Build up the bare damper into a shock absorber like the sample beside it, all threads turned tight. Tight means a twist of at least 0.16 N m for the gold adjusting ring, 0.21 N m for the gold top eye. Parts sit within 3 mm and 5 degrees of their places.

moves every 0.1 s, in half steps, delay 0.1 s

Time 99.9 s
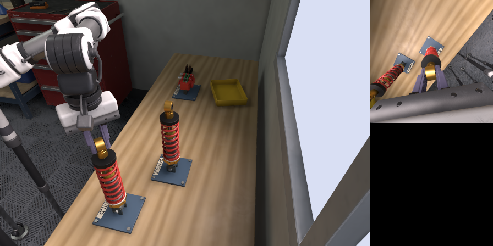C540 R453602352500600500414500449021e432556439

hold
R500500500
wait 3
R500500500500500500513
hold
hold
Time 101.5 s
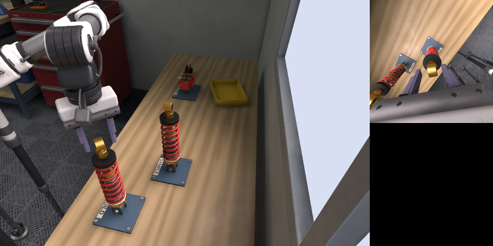C540 R454598352500600500413500450050e431555439

R509500552500486500500
R529500543500484500500
R549502511500484500500
R556502476500484500500
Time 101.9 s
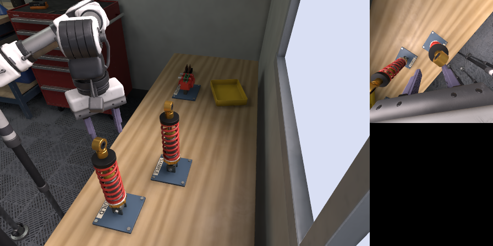C540 R456599361500600500418500443050e428556446

R538500454500484500500
R513500452501484498500
R484500462501484498500
R462500469500484500500
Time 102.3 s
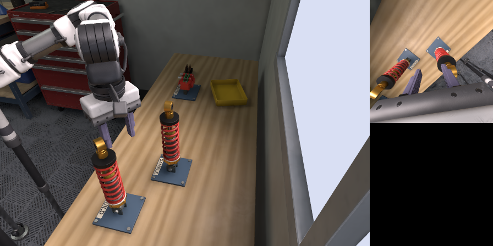C540 R464599355500600500425500434049e431555438

R444500497500484500500
R436500530500484500500
R452500555500484500500
R482500555499484502500
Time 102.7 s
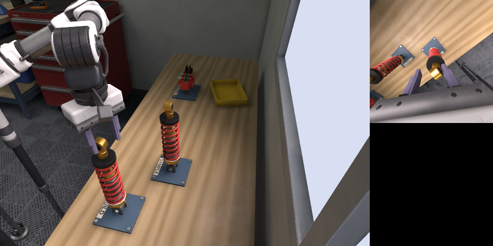C540 R455599353501600500433501426050e429552440

R514502543499484502500
R533502533502484501500
R549502507502484501500
R558500476500484500500
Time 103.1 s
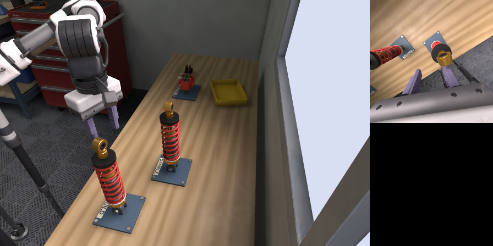C540 R455599363500600500442500419050e425552448

R541500453500484500500
R506500449501484498500
R474500461501484498500
R458500476500484500500
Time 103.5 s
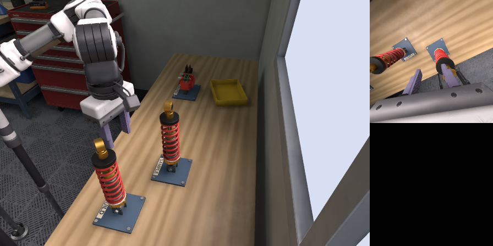C540 R462599356500600500451500413049e429551440

R445502504500484500500e491502518
R435500527500484500500e489522541
R455500547500484500500e485528552
R488500555499484502500e482522551
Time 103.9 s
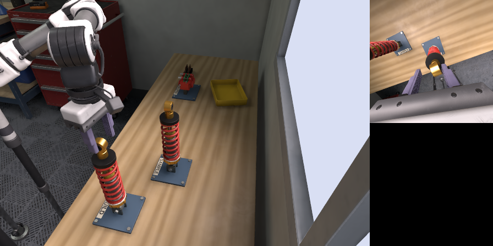C540 R452599355501600501461501408050e428551442

R522502544499484502500
R542502524500486500500
R538500507502490501500
R522500499
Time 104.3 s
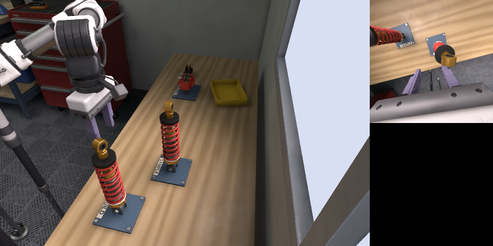C540 R455599364500600500472500404050e426554448

R504500499500498500500
R500500500
hold
R508500495500498500500
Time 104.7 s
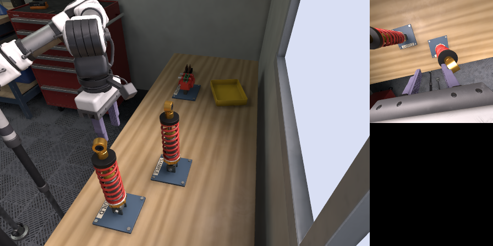C540 R456599364500600500474500403050e426554448

R523500485501492498500
R530500470501486498500
R513502454500484500500
R484502451500484500500
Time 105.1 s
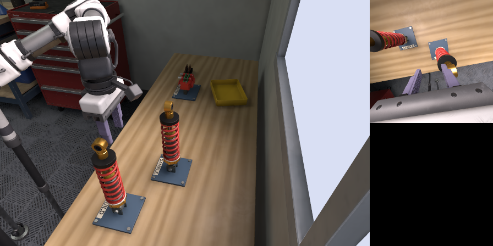C540 R459599361500600501479501402049e428553444

R448502468500484500500
R433500492500484500500
R437500515500486500500
R461500532499484502500
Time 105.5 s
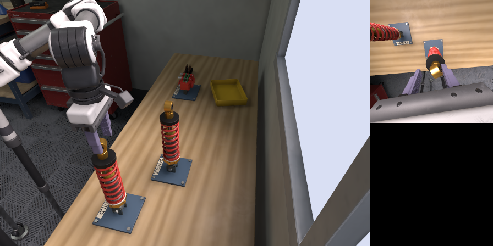C540 R452600354501600501490501401050e428550441

R485500546499484502500
R513500547500484500500
R545500534500484500500
R562502510500484500500
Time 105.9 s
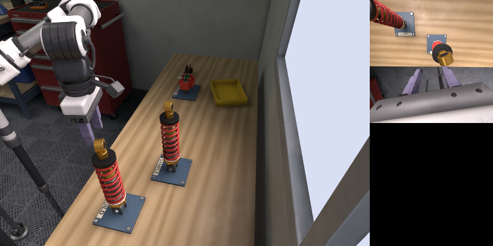C540 R448599362500600500501500400050e423550449

R555502484500484500500
R528500465500484500500e524504462
R501500456501484498500e529516462
R477500458501484498500e525520471
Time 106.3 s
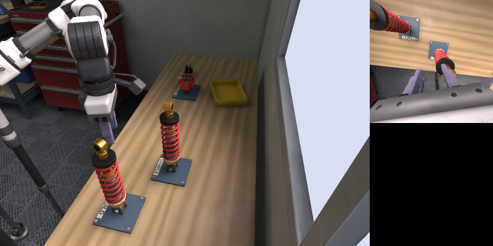C540 R458600361500600500512500401049e426550445

R446500468500484500500e509506486
R426500486499484502500
R436500517500486500500
R465500538500486500500
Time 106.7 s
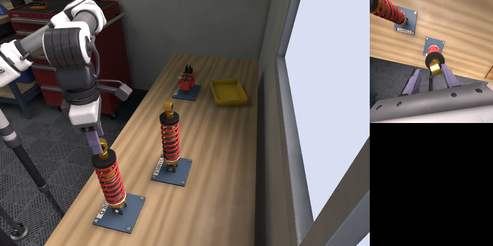C540 R449600354500600500523500403050e428551442

R494502547499484502500
R517500540499484502500
R545500527502484501500
R559500509502484501500
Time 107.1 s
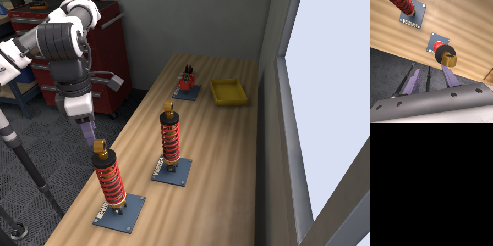C540 R447600362500600500535500406050e423551449

R550502480500484500500
R526502458501484498500
R493502449501484498500e527508461
R475500452500486500500e529524468
